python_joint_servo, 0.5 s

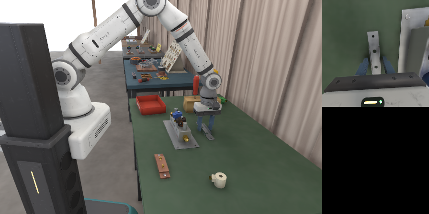R joints 78 47 98 -1 35 84, 175 -550 865, -1 0 -100, -32 95 0, 42. Torso joints 552. Base. Camera -617 -439 1310, 91 11 -41, 12 -99 2
arm.servo_j([1.360, 0.816, 1.709, -0.016, 0.618, 1.473])
arm.gripper.move(0.042)
torso.move(0.552)
base.move(0.000, 0.000, 0.000)

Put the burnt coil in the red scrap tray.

arm.servo_j([1.366, 0.736, 1.739, 0.002, 0.654, 1.488])
